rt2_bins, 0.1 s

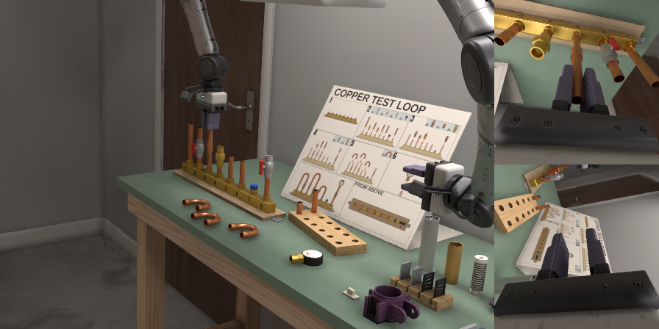R 104 -245 233, 0 100 -1, 0 1 100, 27. L 103 538 193, 0 0 -100, 1 100 0, 14. Base. Camera -902 -1077 586, 56 79 -26, 82 -57 5

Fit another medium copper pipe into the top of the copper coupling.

0 128 128 128 128 128 128 183 127 128 125 128 128 128 255 128 128 128
